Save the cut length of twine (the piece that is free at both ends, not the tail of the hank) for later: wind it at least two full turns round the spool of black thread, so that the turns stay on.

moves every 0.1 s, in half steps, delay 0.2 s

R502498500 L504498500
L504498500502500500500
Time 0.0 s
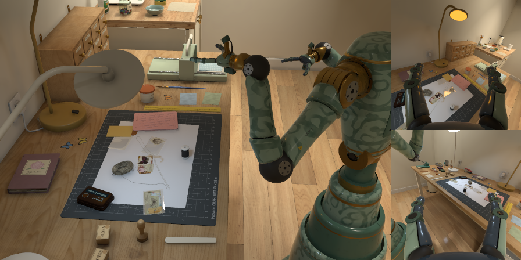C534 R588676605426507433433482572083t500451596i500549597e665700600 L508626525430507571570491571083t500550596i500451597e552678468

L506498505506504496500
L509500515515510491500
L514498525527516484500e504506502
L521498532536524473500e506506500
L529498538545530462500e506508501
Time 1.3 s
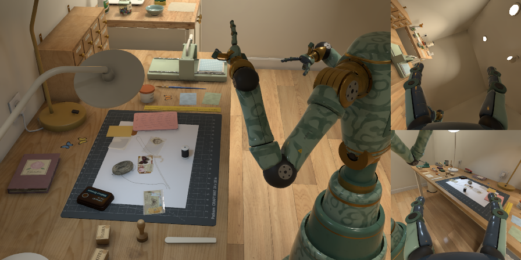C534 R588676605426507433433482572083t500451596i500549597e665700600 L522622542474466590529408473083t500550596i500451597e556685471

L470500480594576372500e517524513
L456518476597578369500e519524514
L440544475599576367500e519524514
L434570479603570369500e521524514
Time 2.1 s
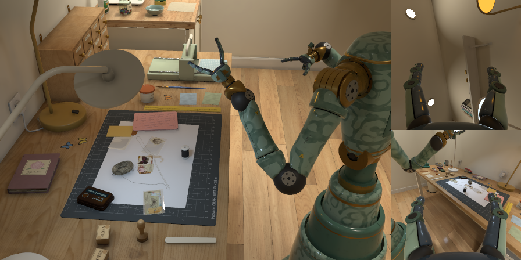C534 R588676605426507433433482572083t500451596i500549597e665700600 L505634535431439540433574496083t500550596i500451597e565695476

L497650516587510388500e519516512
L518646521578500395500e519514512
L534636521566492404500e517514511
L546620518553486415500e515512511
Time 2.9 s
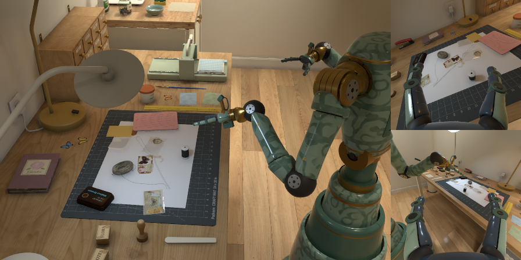C534 R588676606426507433433482572083t500451596i500549597e665700600 L507694542413541527539524589083t500550596i500451597e573702481

L528530502510490473500e502504504
L516514501e502502502
L506504500502498496500
hold
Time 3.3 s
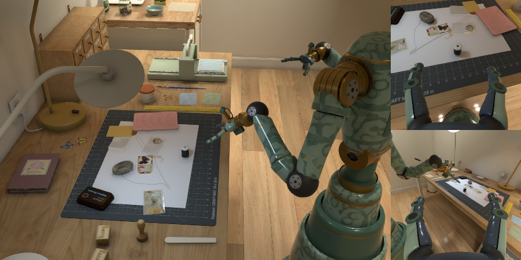C534 R588676606426507433433482572083t500451596i500549597e665700600 L516706544427563526534501594083t500550596i500451597e575703482

hold
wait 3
L502496498
hold
hold
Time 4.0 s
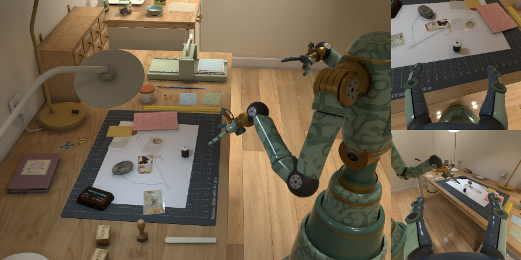C534 R588676606426507433433482572083t500451596i500549597e665700600 L516706544428564525533500594083t500550596i500451597e575703482

L475522508498504496500t500499500i500502500
L447544518495508490500t500489500i500512500
L439546519497508490500t500488500i500512500
L449540516497508492500t500489500i500511500
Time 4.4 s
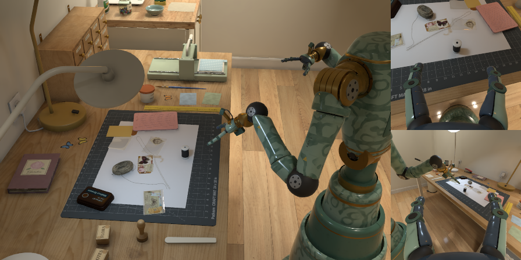C534 R588676605426507433433482572083t500450596i500549597e665700600 L514708545429565526534500594083t500549596i500451597e574703483

L461532513497506492500t500492499i500510499
L469524511498504494500t500494500i500504500
L482512505t500495500i500504500e482494505
L496504500500502500500t500500501i500506500
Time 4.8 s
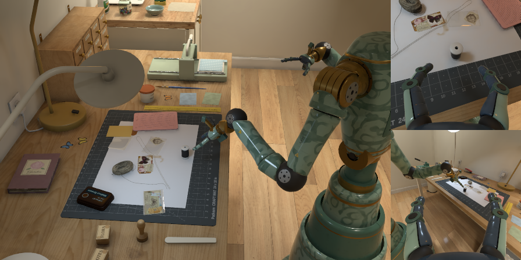C534 R588676605426507433433482572083t500450596i500549597e665700600 L503717549435571528539500592060t500536597i500465597e567702487

Lt500491500i500523496
L502498498t500499500i500502500
L500500500t500498499i500502500
L490510505t500500499i500503501
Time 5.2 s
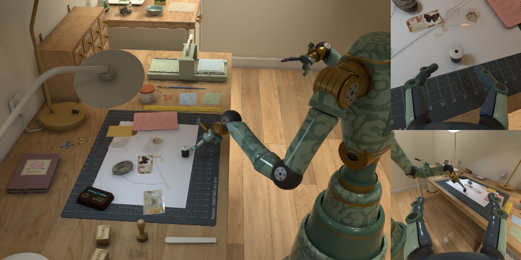C534 R588676605426507433433482572083t500450596i500549597e665700600 L501719549436572528541500591046t500531597i500474597e565701488

L483522509i500505500
L479528512t500495500
L479528512t500495500i500505500
L481524510t500495500i500505500
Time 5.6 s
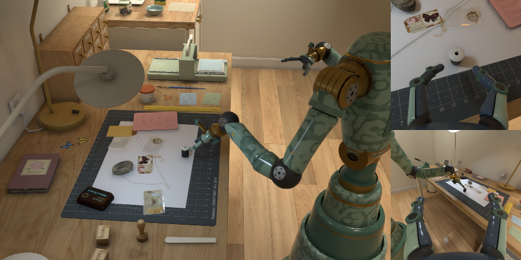C534 R588676606426507433433482572083t500450596i500549597e665700600 L498722551436572528541500591037t500528596i500480597e564702489

L481520508t500495500
L484516505t500495500i500505500
L490510503t500495500i500505500
L496504500t500495500i500505500
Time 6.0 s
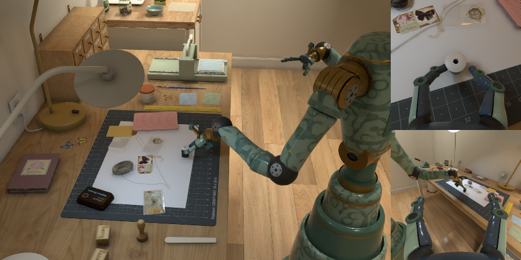C534 R588676606426507433433482572083t500450596i500549597e665700600 L494728553436572528541500591026t500522596i500485597e563702494

L500500500t500495500i500505500
Lt500495500i500505500
Lt500495500i500505500
Lt500494498i500511495
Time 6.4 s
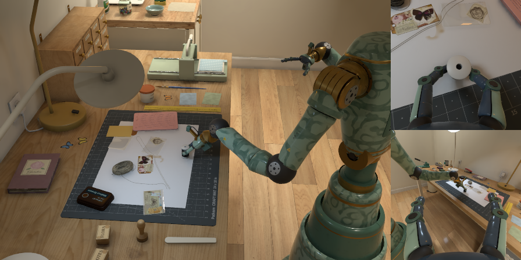C534 R588676605426507433433482572083t500450596i500549597e665700600 L492729553436572528541500591017t500517596i500489597e562702495

Lt500489495i500518490
Lt500487494i500521488
Lt500485494
hold
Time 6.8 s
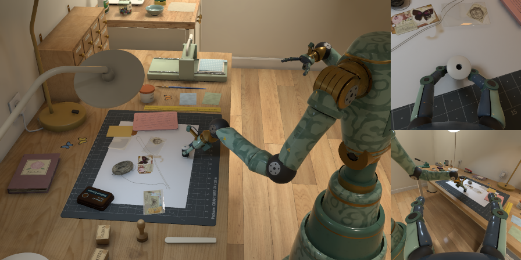C534 R588676606426507433433482572083t500450596i500549597e665700600 L492729554436572528541500591012t500515596i500492597e562702495

hold
L506486496t500488496i500517492
L509476487t500490496i500514493
L520474472t500491497i500513494
L532478455t500492497i500512495
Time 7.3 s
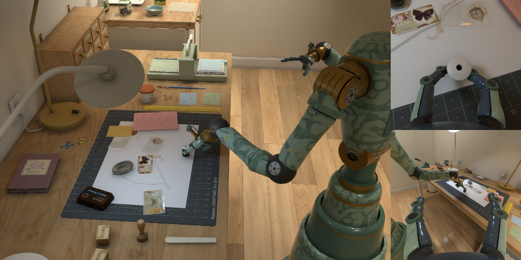C534 R588676606426507433433482572083t500450596i500549597e665700600 L492729554436572528541500591011t500514596i500492596e562702494

L543486440500496500500i500511495e531494441
L549494434500490500500t500493498e541494440
L547502438500484500500i500510496
L542510446500482500500
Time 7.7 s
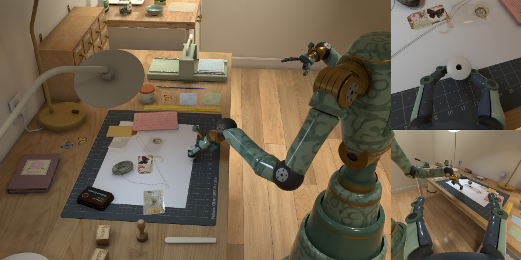C534 R588676605426507433433482572083t500450596i500549597e665700600 L499724545436572528540500592012t500514596i500492597e567701485

L531516457500484500500t500493498i500509496
L521518468500486500500
L515516483
L509512491
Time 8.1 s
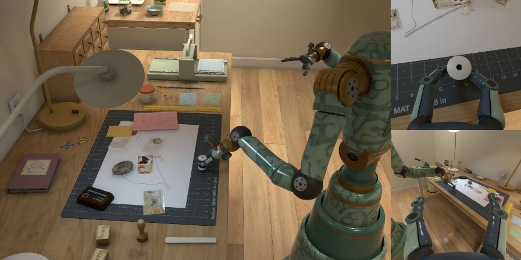C534 R588676605426507433433482572083t500450596i500549597e665700600 L507726533433572520529500596012t500515597i500492597e578702477

L504508496
hold
hold
hold
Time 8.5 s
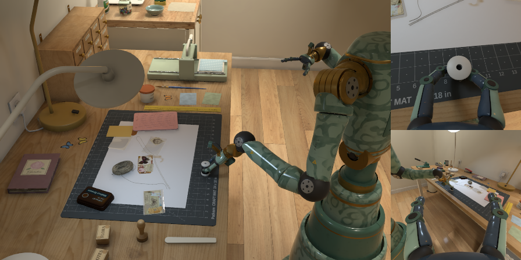C534 R588676606426507433433482572083t500450596i500549597e665700600 L509729530433572518525500597012t500515597i500492597e581702477

Lt500496499i500507498
Lt500505502i500495502
Lt500520503i500479503
Lt500530501i500465501
Lt500527498i500464498
hold
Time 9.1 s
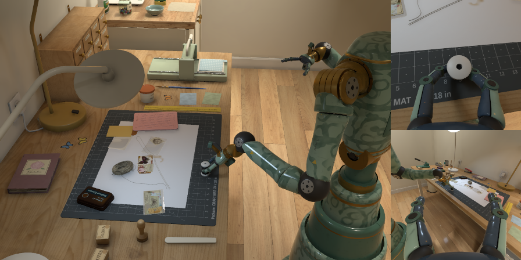C534 R588676605426507433433482572083t500450596i500549597e665700600 L509729530433572518525500597017t500517598i500490598e581702477

Lt500509497
hold
hold
L504484500t500494500i500504500
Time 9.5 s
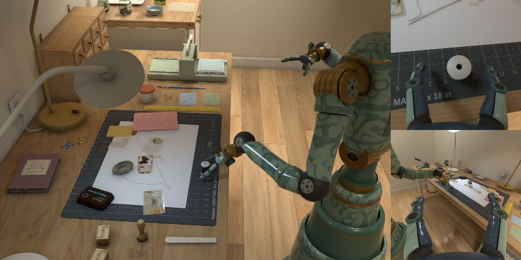C534 R588676605426507433433482572083t500450596i500549597e665700600 L509730530433572518525500597083t500548597i500452597e581702477

L506466498e489494493
L508452497i500504500e485492489
L501446494500502498500t500496499i500504499e479488490
L472460480497508492500t500497499i500504499e460476483
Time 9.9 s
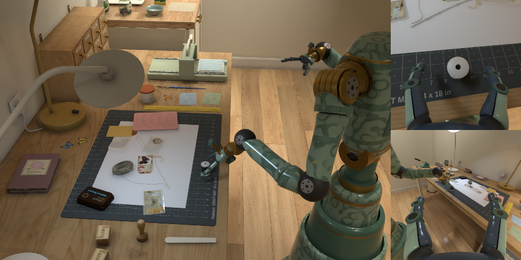C534 R588676606426507433433482572083t500450596i500549597e665700600 L509726530433572518525500597080t500545597i500454597e581702476

L441480465495514486500t500498500i500502500e442464477
R502500498 L422492454495516486500t500495502i500508502e436458477
L418496451495512486500t500499500i500501499e437458485
L422504452493498487500t500497501i500507501e440466503
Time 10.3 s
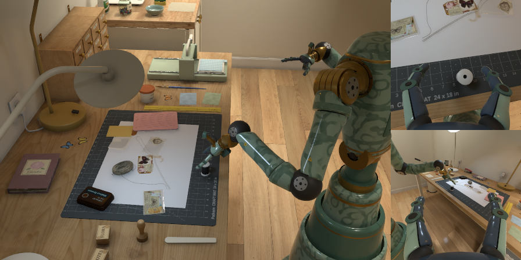C534 R588676606426507433433482572083t500450596i500549597e665700600 L504719526438576520531500595071t500541596i500459597e573697472

L430516458489486487500t500496501i500508500
L443526465487480489500t500502499i500497499
L453532472489482491500
L464530477489486493500
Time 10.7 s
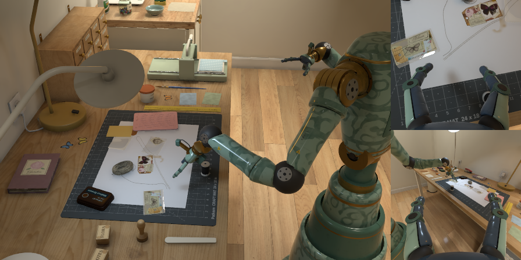C534 R588676605426507433433482572083t500450596i500549597e666700600 L487720516446583515531503595062t500538597i500465598e560690472

L472528480491488493500
L483522485496490494500
L489516491496494496500
L496508494
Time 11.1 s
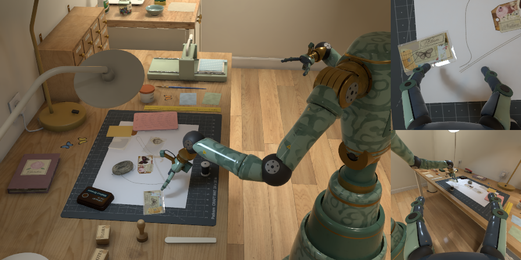C534 R588676605426507433433482572083t500450596i500549597e666700600 L478726511450587504521508597069t500541596i500461596e554689478

hold
hold
hold
hold
L504508502
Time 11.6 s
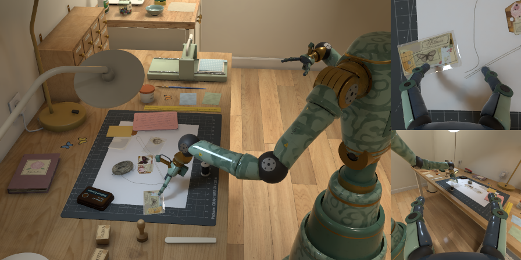C534 R588676605426507433433482572083t500450596i500549597e666700600 L476730509452588500518510598070t500541596i500460596e552689480

L504516502502500502500
L504514500
L504508500
L502504500
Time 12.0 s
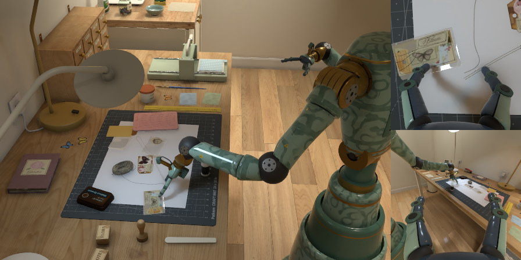C534 R588676605426507433433482572083t500450596i500549597e666700600 L476732510452588501518509598070t500541596i500460596e553690480

L502502500
hold
hold
L504502500
L506504498498500498500
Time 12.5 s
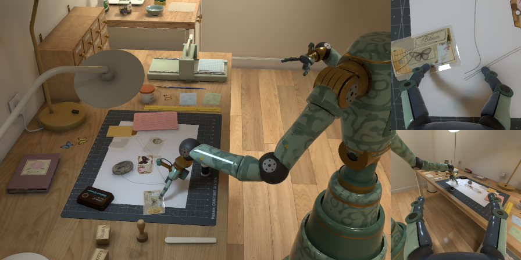C534 R588676605426507433433482572083t500450596i500549597e666700600 L476733510452588501517509598070t500541596i500460596e553690481

L510504497
L512504497
L514504499
L516504499
L520504498
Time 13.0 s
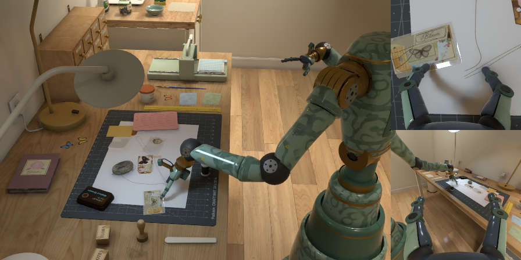C534 R588676605426507433433482572083t500450596i500549597e666700600 L477733509452588501517509598071t500541595i500460596e554690480

L524504496
L526504496t500499500
L526504496
L526504498
